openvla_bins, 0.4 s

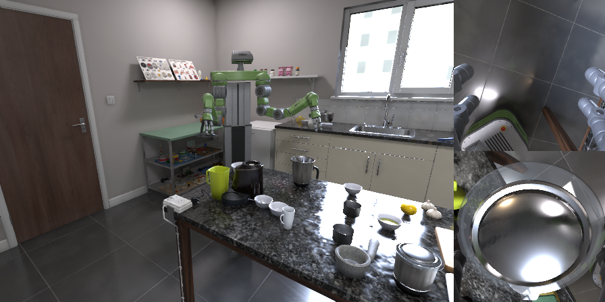R -144 -116 1653, -4 100 -7, -34 5 94, 126, tips 18 -77 145, 18 80 143, -18 80 143, -18 -78 144. L 724 -172 1857, 24 97 7, -35 15 -93, 112, tips 18 64 147, 18 -64 146, -18 -64 146, -18 64 146. Base. Camera 628, -1 -96 -27

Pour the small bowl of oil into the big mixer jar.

129 128 128 128 128 128 254 128 128 128 128 128 128 128 128 128 128 128 128 129 128 128 128 128 128 227 128 128 128 128 128 128 128 128 128 128 128 128 136 165 117
